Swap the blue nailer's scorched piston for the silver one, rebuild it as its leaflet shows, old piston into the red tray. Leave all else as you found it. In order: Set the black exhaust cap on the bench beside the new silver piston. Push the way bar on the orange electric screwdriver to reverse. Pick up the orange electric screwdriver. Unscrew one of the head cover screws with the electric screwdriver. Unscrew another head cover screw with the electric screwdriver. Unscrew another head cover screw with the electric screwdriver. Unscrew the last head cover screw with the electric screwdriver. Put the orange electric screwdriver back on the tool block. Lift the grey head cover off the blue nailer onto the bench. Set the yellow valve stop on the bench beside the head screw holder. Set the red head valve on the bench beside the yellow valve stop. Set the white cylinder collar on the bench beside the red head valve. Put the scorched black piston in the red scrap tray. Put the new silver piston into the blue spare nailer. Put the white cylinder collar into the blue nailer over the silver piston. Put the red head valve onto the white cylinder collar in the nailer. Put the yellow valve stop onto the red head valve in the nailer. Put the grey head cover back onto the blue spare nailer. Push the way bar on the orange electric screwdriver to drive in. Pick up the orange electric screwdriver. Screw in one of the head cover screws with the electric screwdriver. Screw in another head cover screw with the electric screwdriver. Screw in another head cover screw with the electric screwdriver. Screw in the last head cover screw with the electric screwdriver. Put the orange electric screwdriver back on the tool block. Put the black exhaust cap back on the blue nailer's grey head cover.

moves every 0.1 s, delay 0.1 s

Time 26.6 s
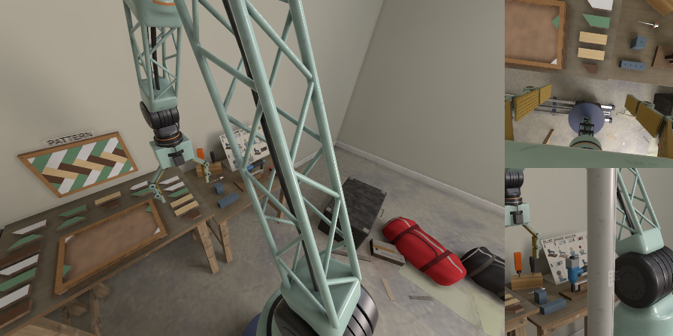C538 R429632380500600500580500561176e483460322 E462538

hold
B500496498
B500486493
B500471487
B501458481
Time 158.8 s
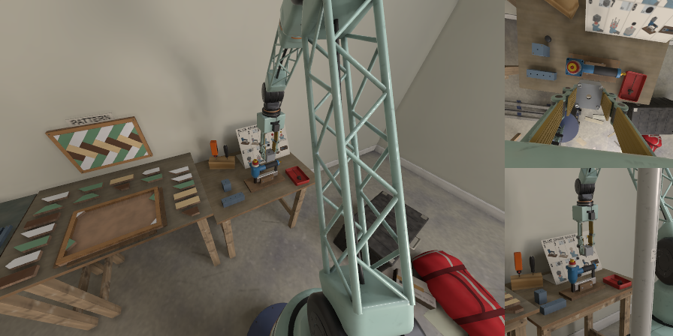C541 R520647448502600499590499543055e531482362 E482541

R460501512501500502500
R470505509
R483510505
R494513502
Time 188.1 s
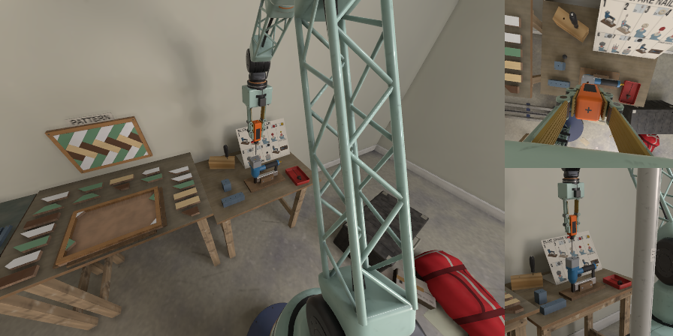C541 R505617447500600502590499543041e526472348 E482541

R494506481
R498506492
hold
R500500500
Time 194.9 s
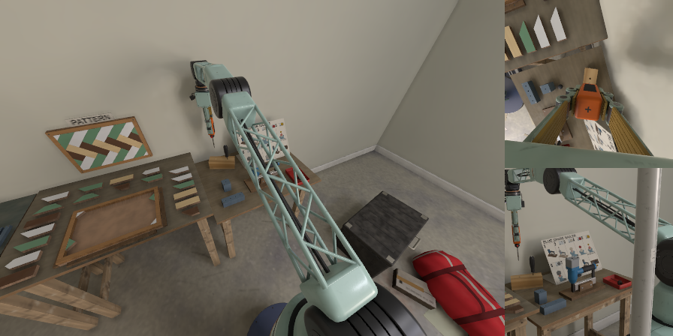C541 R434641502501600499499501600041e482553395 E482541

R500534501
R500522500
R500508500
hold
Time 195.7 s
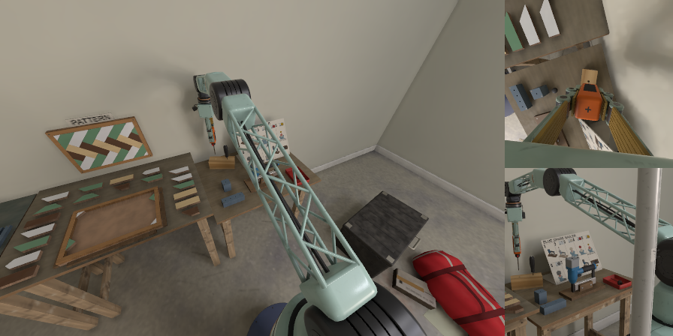C541 R434652503500600500500500600041e482553396 E482541

R500506500
R501513500499500500500
R501518500
R501517500
R501515500
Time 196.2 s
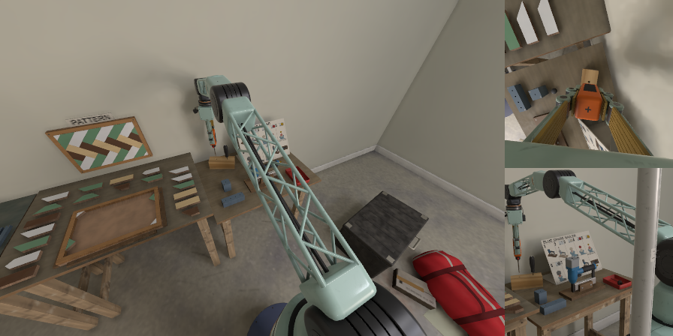C541 R435659503500600499500501600041e482557397 E482541

R500514501
R500512500
R500513500
R500518500
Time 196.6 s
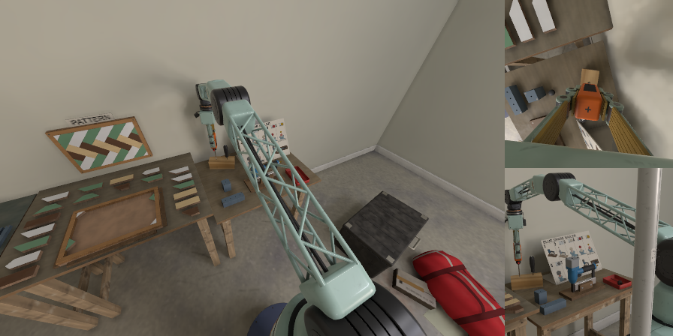C541 R435665503500600499500501600041e482559398 E482541

R500526501
R500535501
R500538500
R500514499
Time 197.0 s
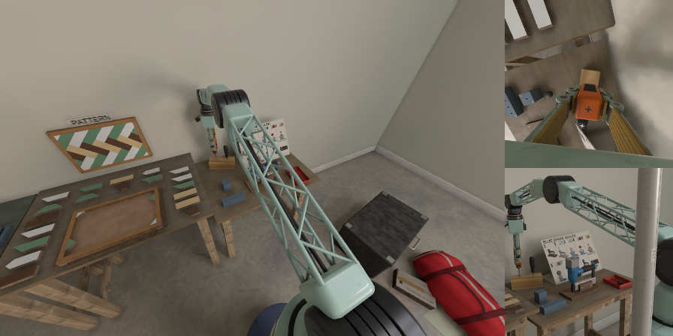C542 R435675502500600498499502600041e482564398 E482541

R500505500
R500504500
R500501500
hold
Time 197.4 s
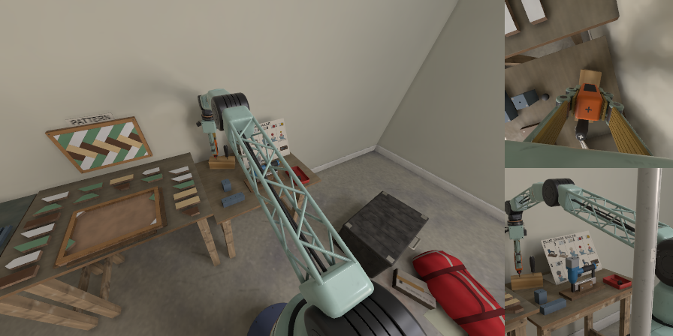C541 R435678503500600499500501600041e481565399 E482541

hold
R500500500500500500526
hold
hold
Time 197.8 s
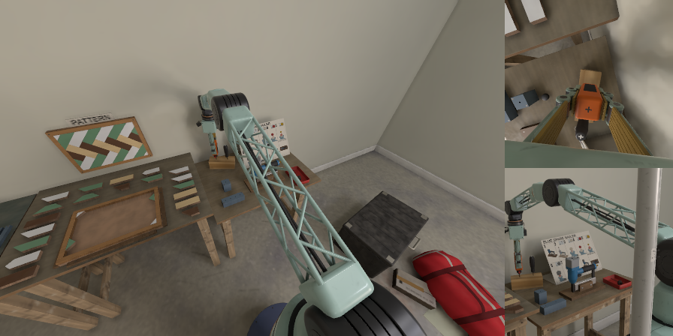C541 R435678503500600499500501600042e481565399 E482541

hold
hold
hold
R500499500
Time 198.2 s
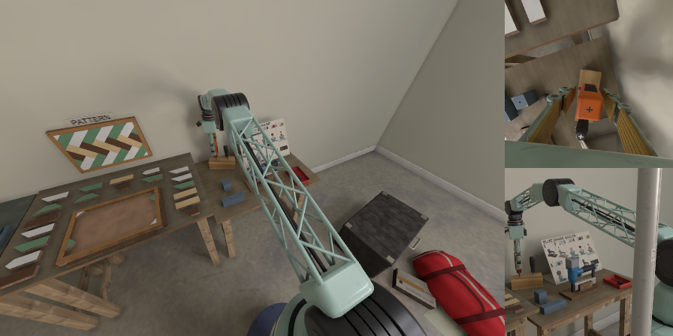C541 R435678503500600499500501600068e481565399 E482541

R500492500
R500483500
R500470500
R500461500
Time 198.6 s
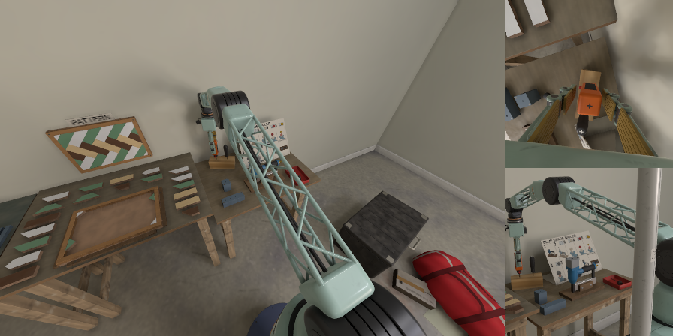C541 R435671503500600499500501600068e482561398 E482541

R500456499
R501456499499500500477
R502459496499501500500
R505464492499504499500
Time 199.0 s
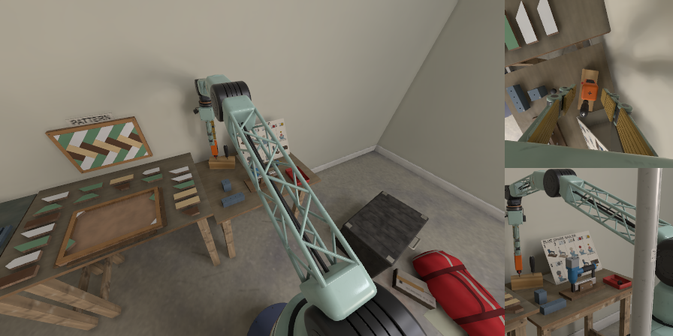C541 R435653502499600499500501600057e483552395 E482541

R507475485499510499500
R510488481499515500500
R512496477499518500500
R513498475500519500500
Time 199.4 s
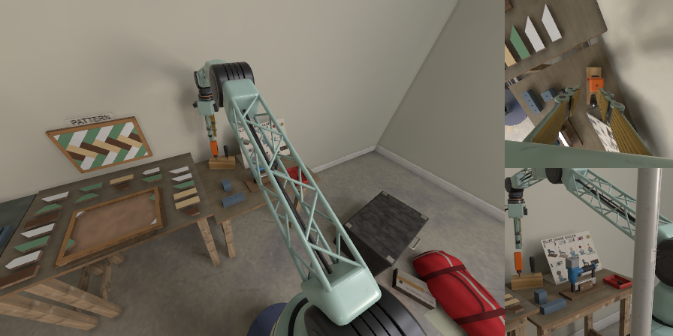C541 R439646493499600499524501597045e486535390 E482541

R513499473500519499500
R514498473499519499500
R513499474499518500500
R514500474499518500500
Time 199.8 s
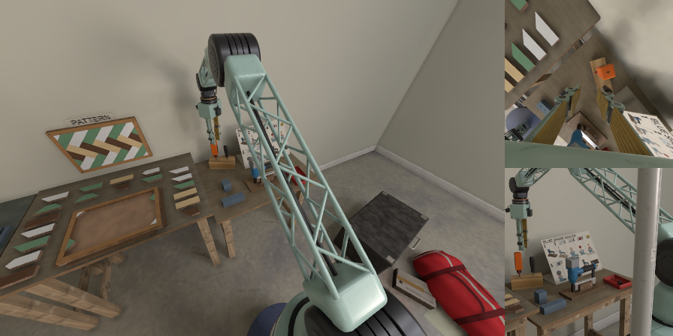C541 R445646482499600501550500587045e489519382 E482541

R513500475499519499500
R512502476499519499500
R511505478499518499500
R511507479499518499500
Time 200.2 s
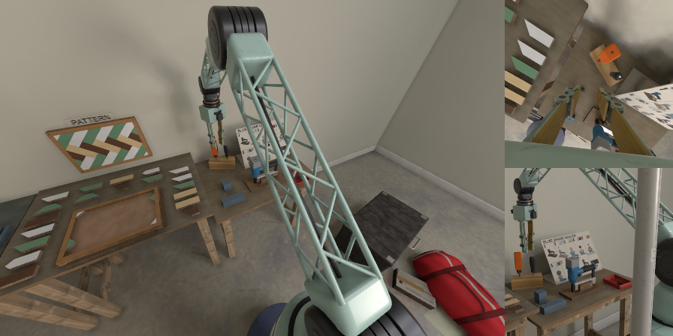C541 R449647473499600501570500572045e492509376 E482541

R510514480498517500500
R510521479498515500500
R510534482499511499500
R508545485499508499500
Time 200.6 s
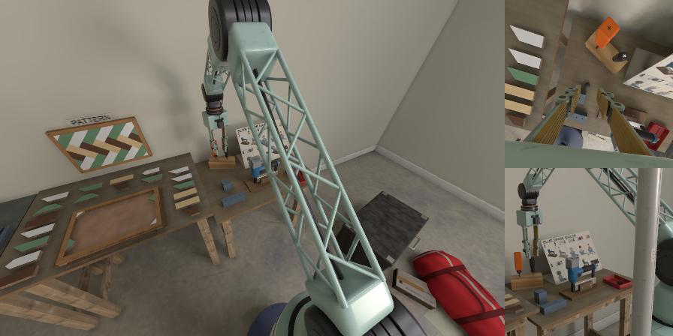C541 R454656464500600501584500554045e493506374 E482541

R506552489499506500500
R504553492500506500500
R503552493500506500500
R503553494500505500500
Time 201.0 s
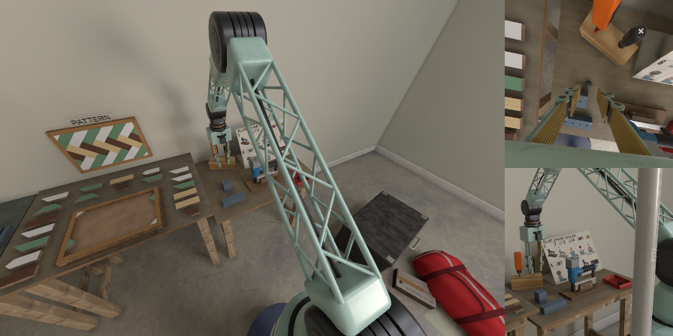C541 R456682460500600499589500545045e491516380 E482541

R502551496500504500500
R501546498
R500535499
R501523499
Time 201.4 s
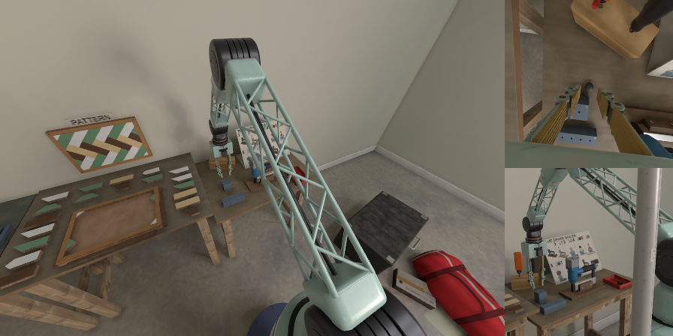C541 R456699459500600498590500543045e488527386 E482541

R500510500
hold
hold
hold
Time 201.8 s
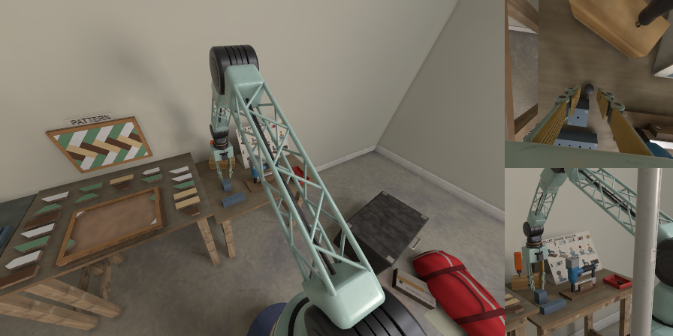C541 R456701459500600499590500543045e488529387 E482541

hold
R500506500
R500512500
R501516500
R501515500
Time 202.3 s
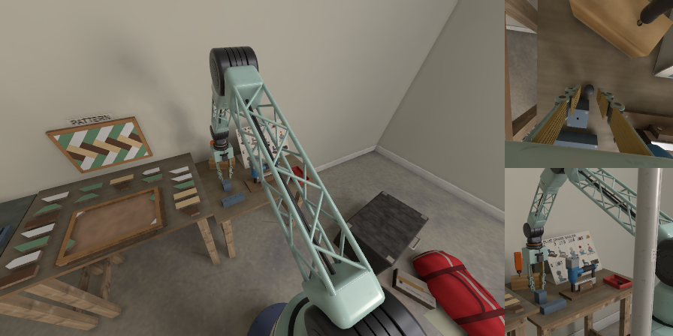C541 R456705459500600499590500543045e487532388 E482541

R500514500
R500512500
R500506500
hold
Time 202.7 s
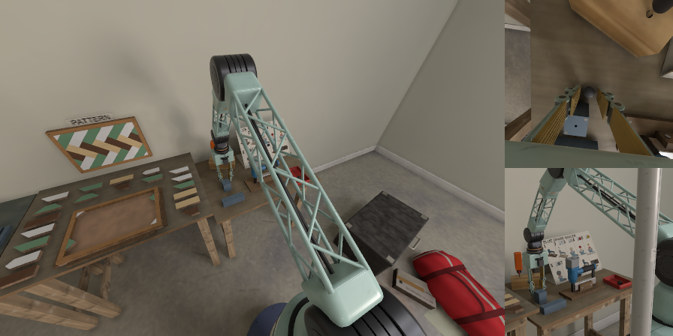C541 R456710459500600499590500543045e486535390 E482541

hold
R500499500501500500475
hold
R500500500
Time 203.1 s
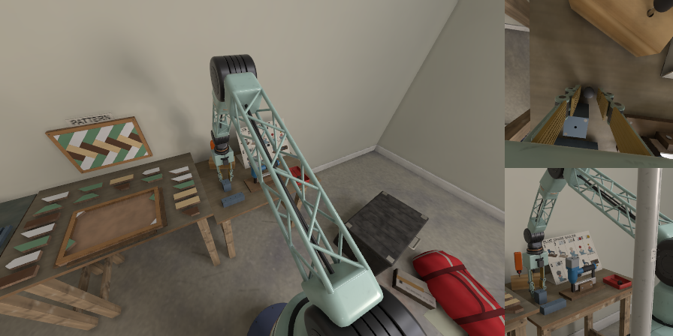C541 R456710459500600500590500543045e486535390 E482541

hold
hold
hold
hold
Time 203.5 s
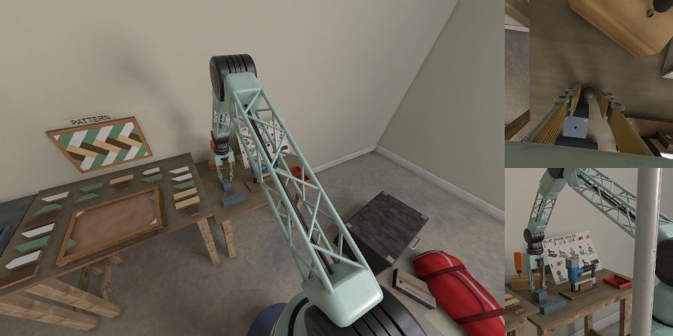C541 R456710459500600500590500543041e486535390 E482541

hold
hold
hold
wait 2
R500493500
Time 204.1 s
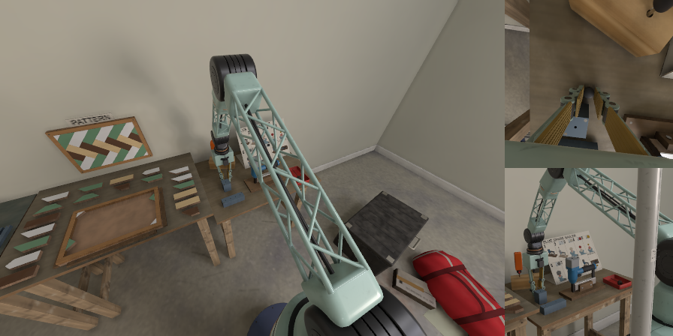C541 R456710459500600500590500543028e486535390 E482541

R500483500
R501470500
R502462501
R505454502
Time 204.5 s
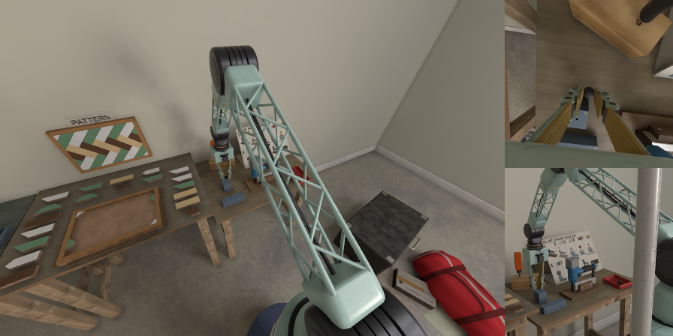C541 R457699459500600501590500543028e488526386 E482541

R508449503
R510448503
R510448504
R511448504
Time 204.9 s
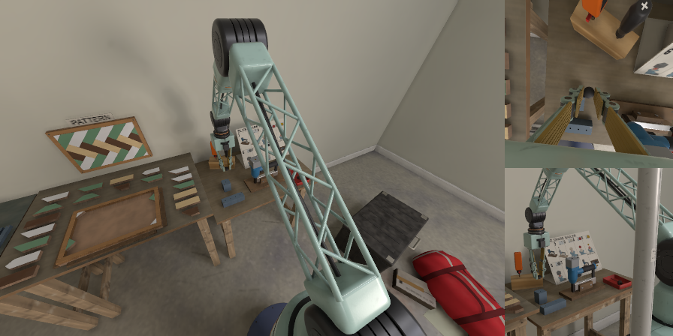C541 R461677460499600501590500543028e494512379 E482541

R512449504
R516451502
R521453501
R532461498
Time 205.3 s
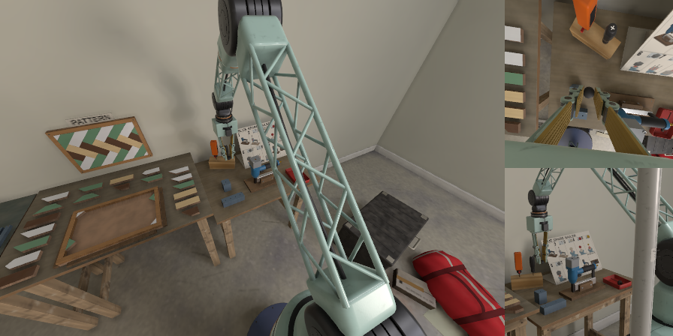C541 R467656461500600501590500543028e501500372 E482541

R541471494
R548484490
R551492489
R552497489
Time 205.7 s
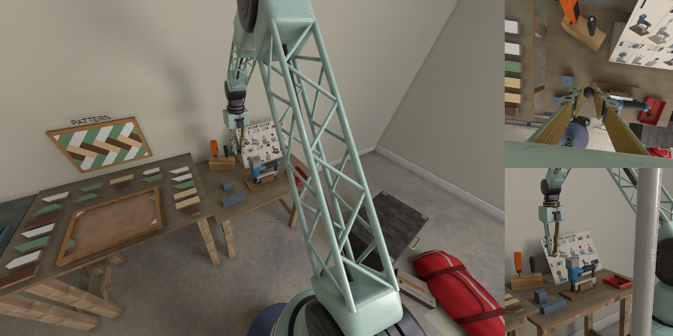C541 R487647457499600501590501543028e513490366 E482541

R550498488
R543501490
R533506492
R519511496
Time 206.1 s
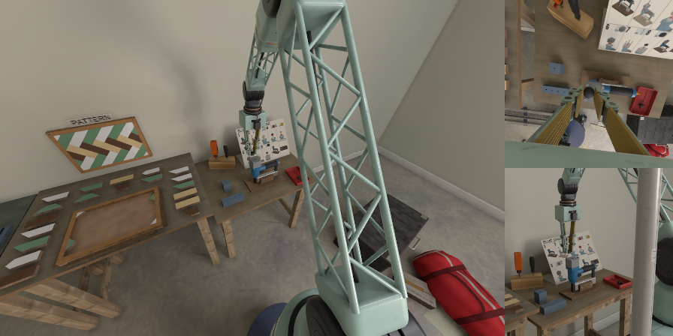C541 R505648452499600501590501543028e523486364 E482541

R508513498
R502510499
hold
hold
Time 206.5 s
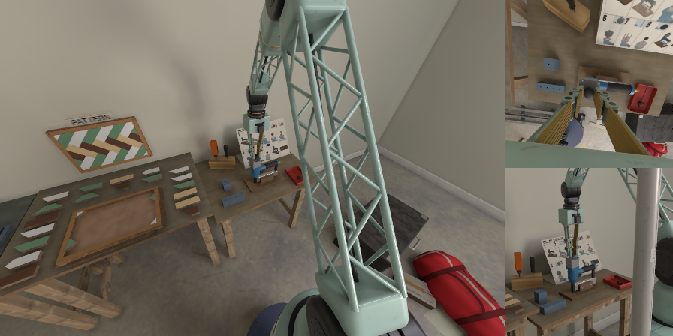C541 R507651452500600500590500543028e523487366 E482541

hold
hold
R499504500
R499508501
R499510501
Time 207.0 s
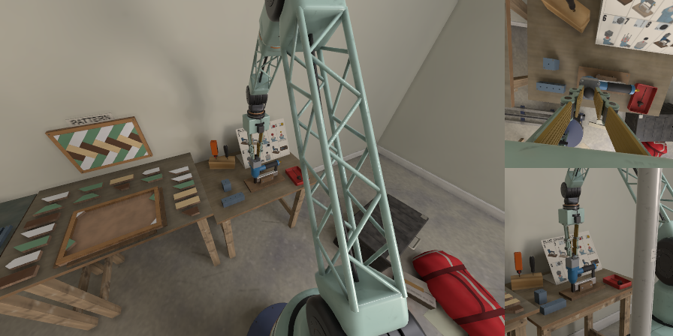C541 R507652452500600500590500543028e523488367 E482541

R500509500
R500507500
R500507500
hold
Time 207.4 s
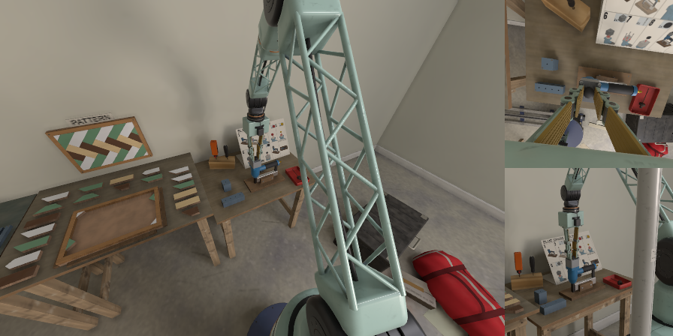C541 R507655452500600500590500543028e523489368 E482541

hold
hold
R499502500
R499499500
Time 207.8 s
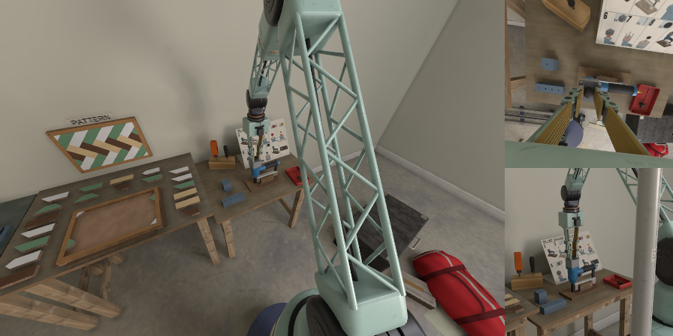C541 R507655452500600500590500543028e523489368 E482541

R499498500
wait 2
R500499500
R500500500500500500540
R499500500500500500540
R499500500500500500540
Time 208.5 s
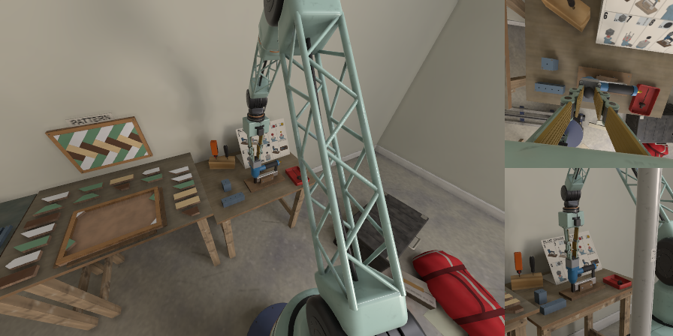C541 R507655452500600500590500543028e523489368 E482541

R500500500500500500538
hold
hold
R500499500
